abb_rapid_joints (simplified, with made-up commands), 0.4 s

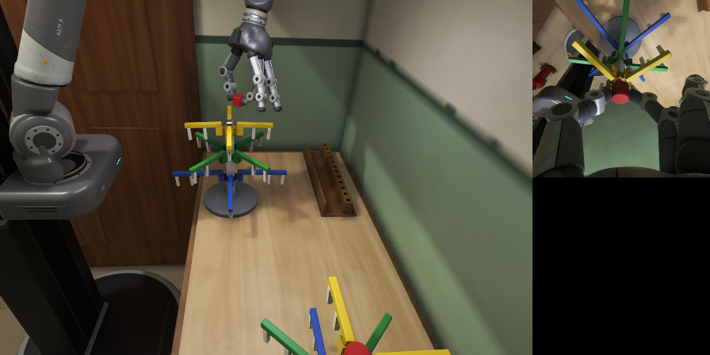R joints -27 17 -6 88 -44 112 25, 503 134 347, -20 -25 -95, 77 -63 0, 22, tips 0 -25 175, 30 104 173, 0 20 177, -30 95 176. Torso joints 724. Base. Camera 512 -699 675, 7 81 -58, 100 -6 4
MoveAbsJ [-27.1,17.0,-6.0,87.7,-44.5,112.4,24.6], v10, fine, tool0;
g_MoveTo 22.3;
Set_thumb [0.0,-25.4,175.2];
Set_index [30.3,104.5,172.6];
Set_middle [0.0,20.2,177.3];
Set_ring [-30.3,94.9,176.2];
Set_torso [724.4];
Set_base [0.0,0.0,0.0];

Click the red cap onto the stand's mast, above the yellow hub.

MoveAbsJ [-25.8,13.6,-6.8,96.6,-41.1,105.9,29.1], v150, fine, tool0;
g_MoveTo 7.5;
Set_thumb [0.0,-4.4,167.2];
Set_index [30.3,107.7,170.4];
Set_middle [0.0,-11.8,162.3];
Set_ring [-30.3,95.0,176.0];
Set_base [-0.1,0.0,0.0];
